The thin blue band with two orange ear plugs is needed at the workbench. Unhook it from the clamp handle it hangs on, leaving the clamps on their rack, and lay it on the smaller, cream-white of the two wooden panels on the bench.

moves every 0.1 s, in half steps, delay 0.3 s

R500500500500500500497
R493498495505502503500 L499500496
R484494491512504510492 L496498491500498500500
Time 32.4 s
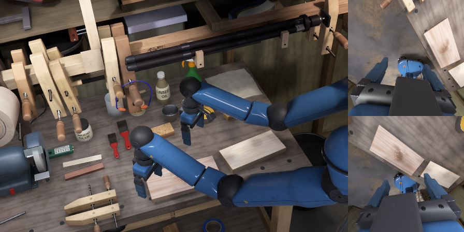C544 R489825559500600500548500588094e563788540 L451823499500600500548500588094e518788463

R475488484519504515500 L493498483500496500500
R466482480524506520493 L487498472500494500500
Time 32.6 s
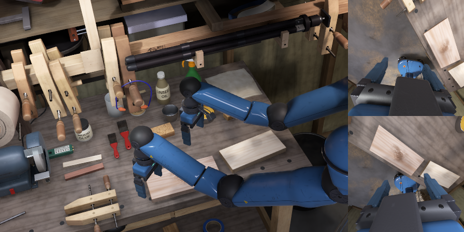C544 R489825559500600500549500587094e563788540 L451823499500600500548500588094e518788463

R463478476527506524500 L483500460500492500500
R463476476527506524495 L477500453500490500500
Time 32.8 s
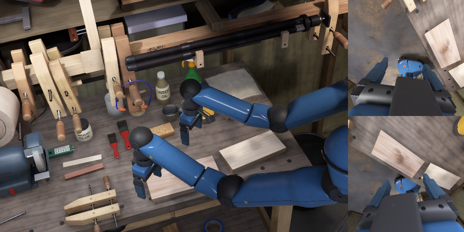C544 R486825558495600506550497586086e563789538 L450823498500600500547500588094e517788462

R465468474527506526500 L476500447500490500500
R467464473525506528496 L475498439500488500500
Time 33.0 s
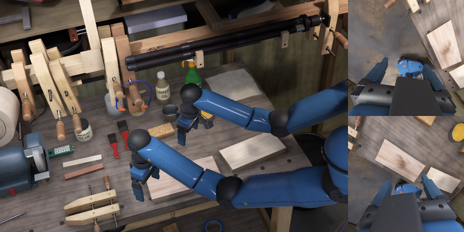C544 R482822556487598516553493585082e564791535 L448823495500600500545500589094e517788461

R468460471523504528500 L476500433500486500500
R472454470521502529495 L475500427500484500500
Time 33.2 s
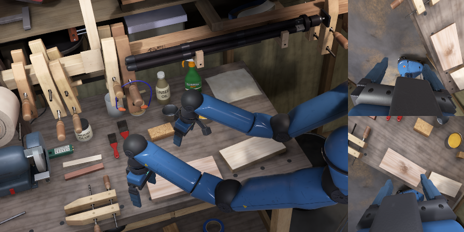C544 R479820554481595524555490583077e564792530 L446823491500600500542500591094e516788458

R476450468521502529500 L474498423500484500500
R478448465520502531495 L476498421500486502500
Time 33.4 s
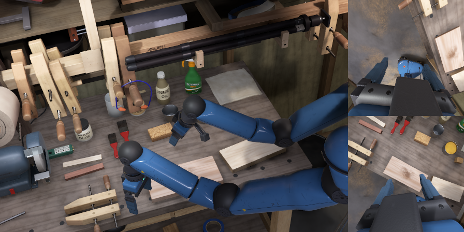C544 R474815550470588535558488580073e565794526 L443823482500600500537500593094e514788455

R479442463518502531500 L480500420500484500500
R483440462518500531495 L483500418498484500500
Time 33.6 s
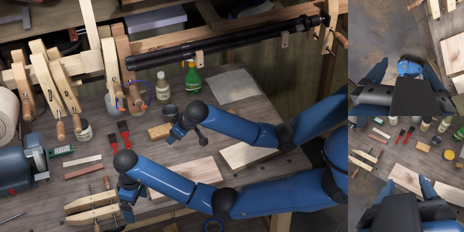C544 R472811547463583541560488579068e567795522 L440823476500600500532500595094e513788451

R487436460518500533500 L484498420498484500500
R491432459516500534495 L488498423500484500500
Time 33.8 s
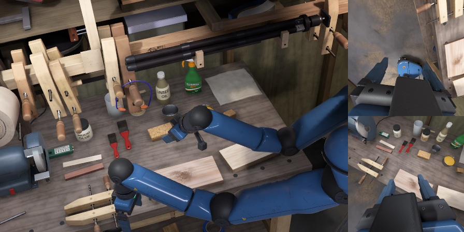C544 R469804542452573549562489577063e568797519 L437823465500600500525500597094e511788447

R497430458516498534500 L491498424500486500500
R500428455516498534494 L493500428500488500500
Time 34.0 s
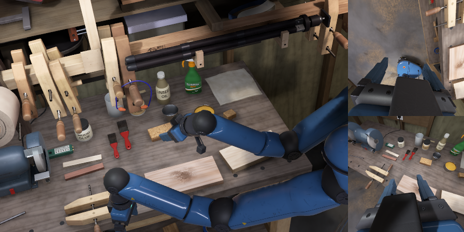C544 R467799539446566552563491577058e569798515 L435823458500600500521500598094e510788442

R504424455514496534500 L495498436500488500500
R508422454514496534496 L496498442498488500500
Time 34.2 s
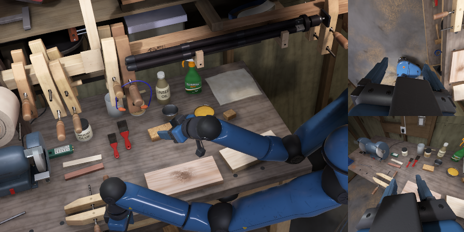C544 R466789533436552557564495576053e571799512 L434823447500600500513500599094e509788438

R512422453514496534500 L497500452498490500500
R514418455512496534500 L499500460500492500500
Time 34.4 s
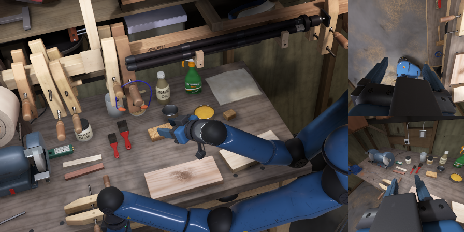C544 R466781528429539559564499577047e573801509 L433823439500600500509499600094e509788434

R519416456512494534500 L501500469500494500500
R523416457512494534500 L501498484
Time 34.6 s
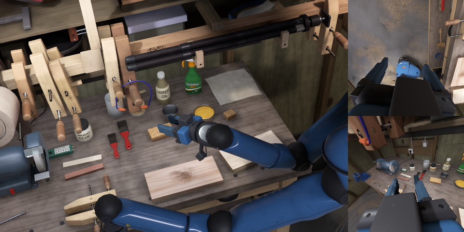C544 R467772523424527559562503578043e575802506 L432823433500600500504500600094e509788431

R522418464512494532500 L501498492
R516422475511496528500
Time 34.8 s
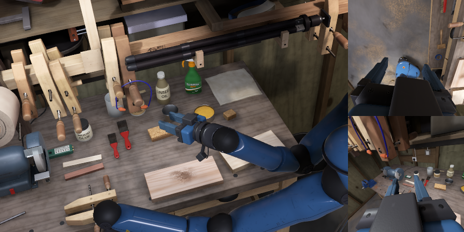C544 R469763518420514559560508579043e576802503 L432823429500600500501500600094e508788428

R510442486510496521500
R503468495506498511500
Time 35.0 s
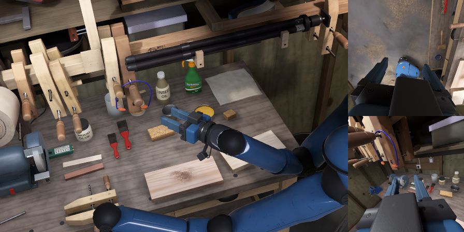C544 R471754513418500557557512581043e578803501 L432823427500600500501500600094e508788427

R500486502503500506500
hold
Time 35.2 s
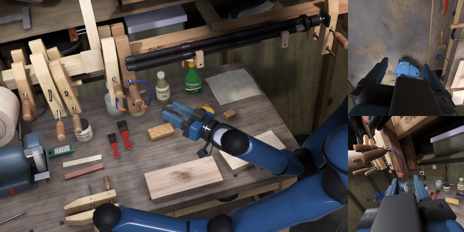C544 R473746511418490556554514583043e578803500 L432823427500600500501500600094e508788427

hold
R502500500 L502500500
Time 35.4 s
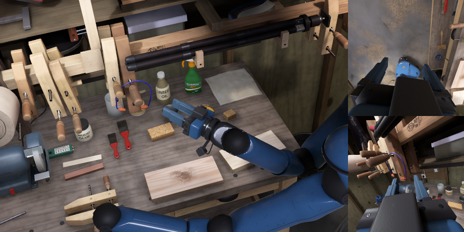C544 R473743510418486555554514583043e578803500 L432823427500600500501500600094e508788427

hold
hold
R489496508498500500496
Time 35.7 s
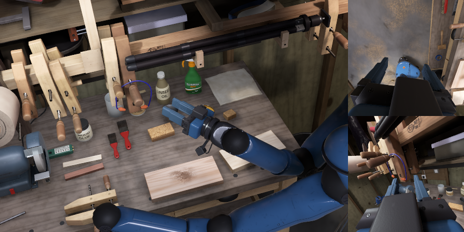C544 R473743511418486555553514583043e578803500 L432823427500600500501500600094e508788427

R477494516498500500489
R465492522
R460490525500500500488
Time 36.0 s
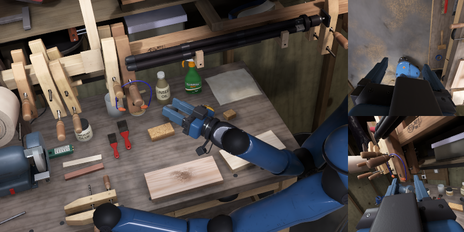C544 R473743511418486555553514583043e578803500 L432823427500600500501500600094e509788427

R462492525
R465492522
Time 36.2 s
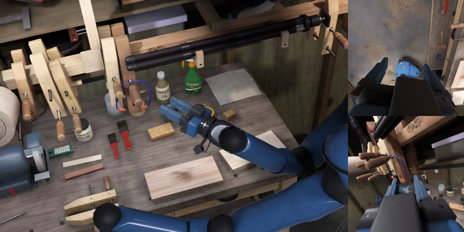C544 R470742512418486555554515583039e576802500 L432823427500600500501500600094e509788427

R475494517
R482494513
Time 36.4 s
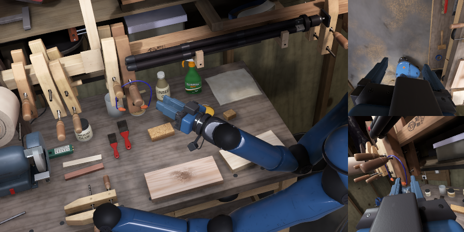C544 R467741514418486555554515583027e573799502 L432823427500600500501500600094e509788427

R489498508
R495498505500500500497
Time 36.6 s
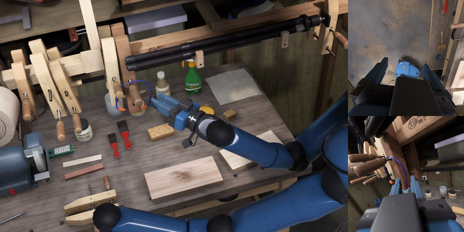C544 R462741517418486556554515583027e571797503 L432823427500600500501500600094e509788427

hold
hold
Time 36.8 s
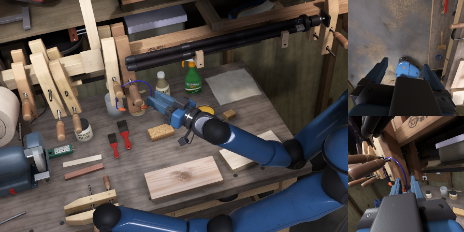C544 R459740519418486555554515583027e569796504 L432823427500600500501500600094e509788427

R500498500500500500473
hold
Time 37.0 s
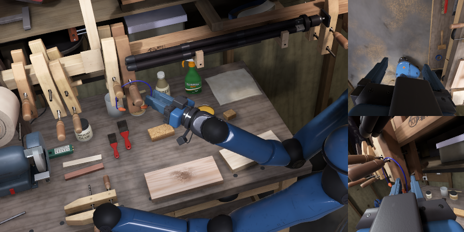C544 R459740520418486555554515583027e569796504 L432823427500600500501500600094e509788427

hold
R502500500
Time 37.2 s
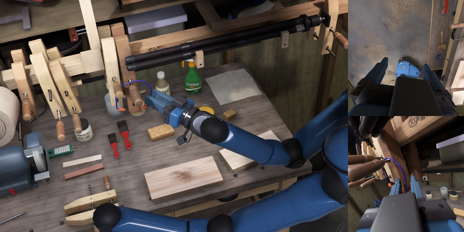C544 R458740520418486555554515583023e569795504 L432823427500600500501500600094e509788427

hold
hold
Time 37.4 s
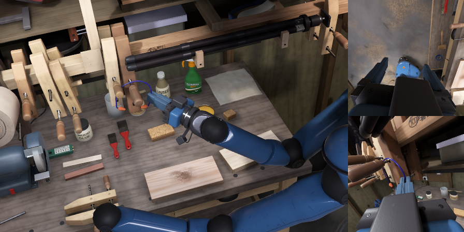C544 R458740520418486555554515583004e569795504 L432823427500600500501500600094e509788427

R506492501
R512484500
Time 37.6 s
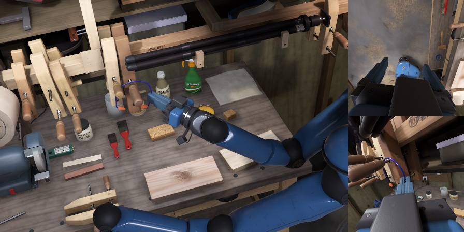C544 R458740520418486555554515583003e569795504 L432823427500600500501500600094e509788427

R515478495
R518476487
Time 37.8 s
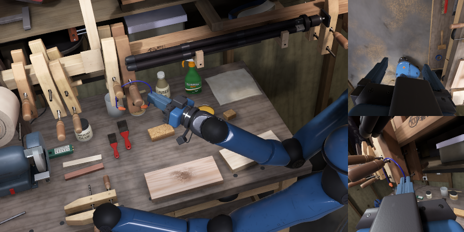C544 R458740520418486555554515583003e569795504 L432823427500600500501500600094e509788427

R519482472
R521492456
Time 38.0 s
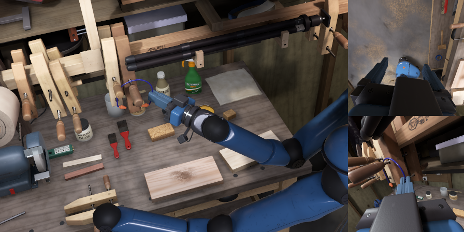C544 R460738520418486555554515583003e569795504 L432823427500600500501500600094e509788427

R520498444
R521502437
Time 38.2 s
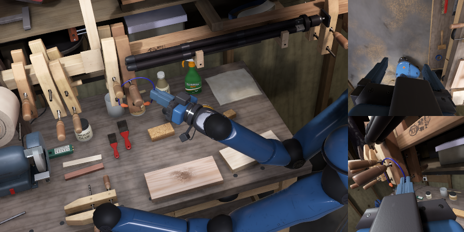C544 R461736519418486555554515583003e569795503 L432823427500600500501500600094e509788427

R521504433
R521508435
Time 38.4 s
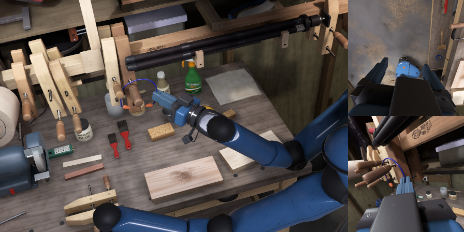C544 R463735516418486555554515583003e570795500 L432823427500600500501500600094e509788427

R521524447496500499500
R520548464491500495500
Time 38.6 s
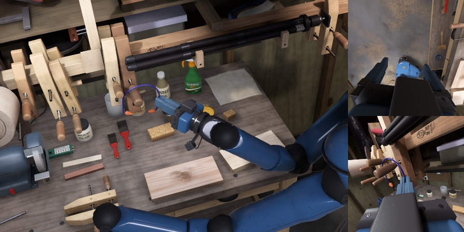C544 R466735507418486555554515583003e571795497 L432823427500600500501500600094e509788427

R513572496486502490500
R509590525481504485500
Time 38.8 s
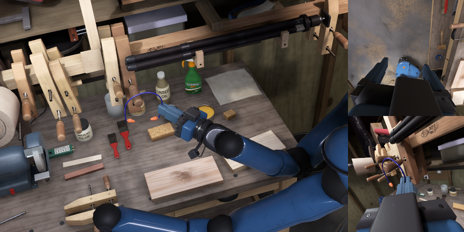C544 R468736499418486555554515583003e572795493 L432823427500600500501500600094e509788427

R504594548481506483500
R503592560483506483500
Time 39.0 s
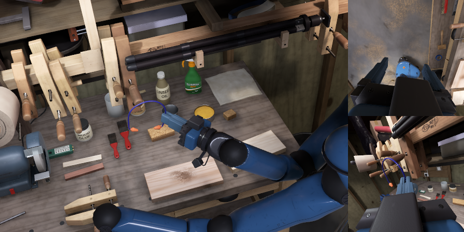C544 R470741495418489556554517583003e575797491 L432823427500600500501500600094e509788427

R504588568483508483500
R506584570483508483500
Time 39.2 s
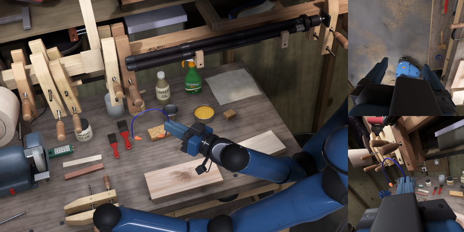C544 R471751497418498557556520580003e577799493 L432823427500600500501500600094e509788427

R509582574485508482500
R511580575484508480500
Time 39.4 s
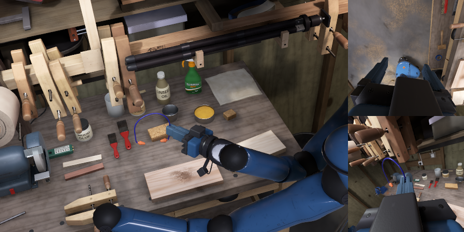C544 R472761504420507559559521578003e579802496 L432823427500600500501500600094e509788427

R516578576482508481500
R520576578483508483500
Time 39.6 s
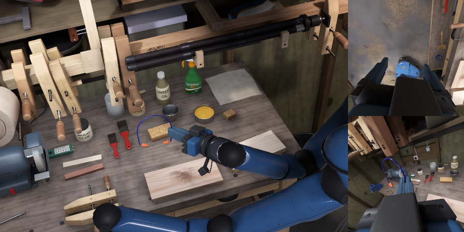C544 R472771512422516561563522574003e580805500 L432823427500600500501500600094e509788427

R524574577483508483500
R526574577483510483500
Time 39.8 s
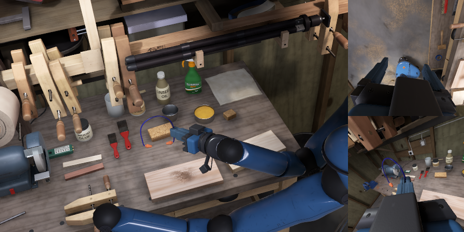C544 R473780520426525562567522571003e582807505 L432823427500600500501500600094e509788427

R529574574483510483500
R535572573481508483500
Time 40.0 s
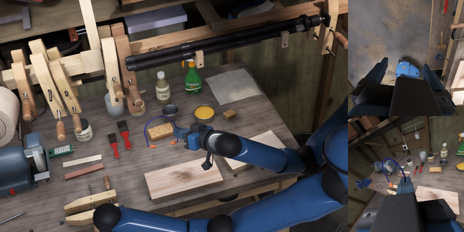C544 R475789529430534562570522568003e584809509 L432823427500600500501500600094e509788427

R539572572481506483500
R543570572481508483500
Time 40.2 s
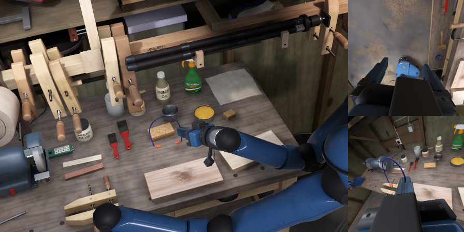C544 R478797538434543562574522564003e586811513 L432823427500600500501500600094e509788427

R547568571479508485500
R553566568477506486500
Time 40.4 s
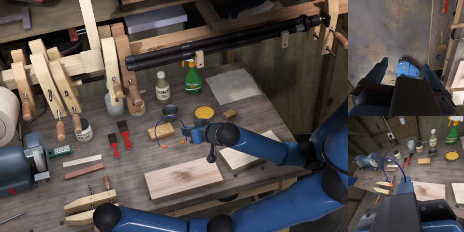C544 R481804544438550561577521561003e588813517 L432823427500600500501500600094e509788427

R556566563477506486500
R560566560477508486500
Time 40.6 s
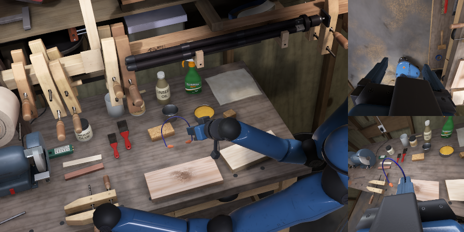C544 R487814554445560558580520556003e591815521 L432823427500600500501500600094e509788427

R565564557476508488500
R569560555474506488500
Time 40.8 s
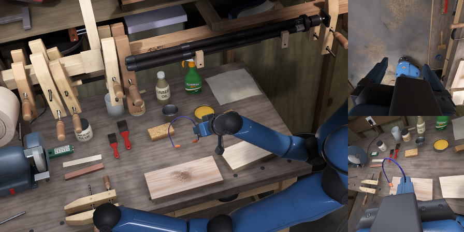C544 R493821562449568553583521552003e594816525 L432823427500600500501500600094e509788427

R572558552472504491500
R577558547470504493500
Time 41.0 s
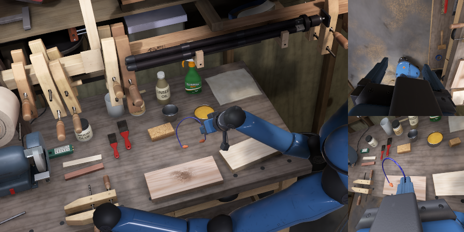C544 R497827567453573550585521549003e598818528 L432823427500600500501500600094e509788427

R580554541471506495500
R584552536469506495500
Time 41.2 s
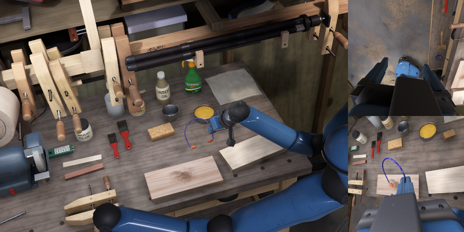C544 R507836575459581541587522544003e602819531 L432823427500600500501500600094e509788427

R587550531467504498500
R588546527466504502500
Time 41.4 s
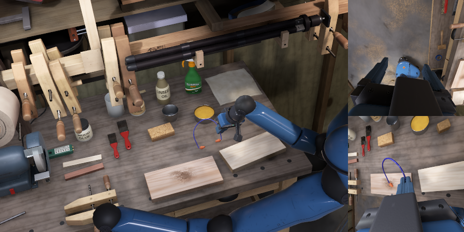C544 R515842580462587532588525540003e607821533 L432823427500600500501500600094e509788427

R589540523467504508500
R588538517468504512500
